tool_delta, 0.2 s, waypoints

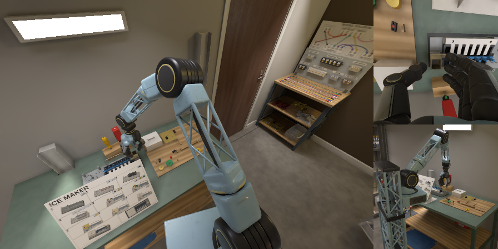R -355 786 581, -10 99 -2, -84 -9 -54, 42, tips 0 -34 176, 30 31 178, 0 31 178, -30 31 178. Base. Camera 928, 0 69 73, 100 0 0

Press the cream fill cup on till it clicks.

R500500500500500500501t500499499i500499500m500500500r500500500 B500500499
